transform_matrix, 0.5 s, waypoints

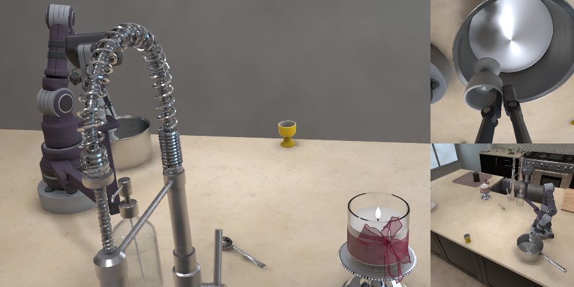R 158 126 144, 17 -26 -95, 79 61 -2, 4. Camera -255 -1300 671, 41 82 -40, 87 -48 -9
matrix: -0.584 0.793 0.172 0.158 0.749 0.608 -0.262 0.126 -0.313 -0.024 -0.949 0.144; gripper: 0.004

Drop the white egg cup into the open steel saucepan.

matrix: -0.593 0.788 0.168 0.158 0.746 0.615 -0.255 0.126 -0.304 -0.026 -0.952 0.080; gripper: 0.000
